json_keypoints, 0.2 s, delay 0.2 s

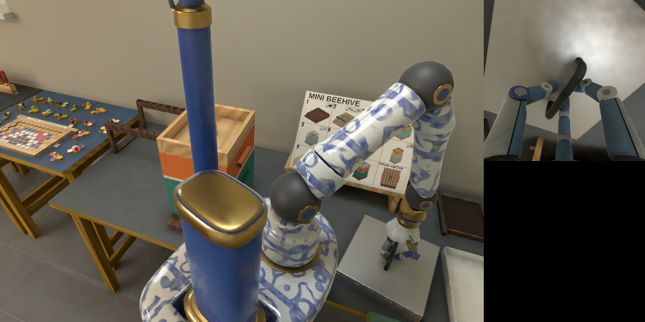R 370 -189 63, 0 0 -100, -13 99 0, 21, tips 0 -19 146, 17 9 146, -15 9 147. Base. Camera -372 -241 884, 57 53 -62, 68 -73 0
{"arm": {"points": [369.6, -189.1, 183.4, 372.5, -209.1, 63.3, 367.0, -168.4, 63.4], "thumb": [0.0, -18.8, 146.4], "index": [16.8, 9.4, 146.5], "middle": [-15.5, 8.6, 147.0]}, "base": [0.0, 0.0, 0.000]}

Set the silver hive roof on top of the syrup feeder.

{"arm": {"points": [369.7, -188.8, 182.5, 372.0, -203.8, 62.5, 367.9, -173.3, 62.5], "thumb": [0.0, -14.6, 146.3], "index": [11.4, 6.6, 146.3], "middle": [-9.7, 5.4, 146.2]}, "base": [-0.1, 0.0, 0.000]}
